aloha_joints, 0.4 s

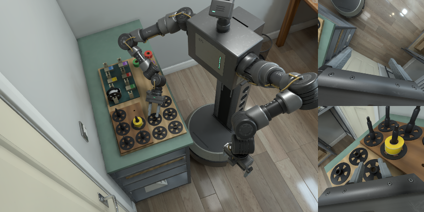R joints 69 38 -122 123 19 -52 -102, 488 -97 78, 65 48 -59, 56 -83 -6, 41. L joints -21 135 14 107 -63 36 130, 438 490 366, 0 0 -100, 0 100 0, 110. Torso joints 793. Base. Camera 834 691 1500, -24 -48 -84, -79 60 -12
[-0.360, 2.358, 0.247, 1.862, -1.106, 0.624, 2.262, 1.00, 1.212, 0.670, -2.137, 2.145, 0.332, -0.906, -1.788, 0.37, 0.793, 0.000, 0.000, 0.000]

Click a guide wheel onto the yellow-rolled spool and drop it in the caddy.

[-0.361, 2.358, 0.246, 1.862, -1.106, 0.622, 2.262, 1.00, 1.101, 0.699, -2.144, 2.079, 0.552, -0.722, -2.103, 0.37, 0.793, 0.000, 0.000, 0.000]
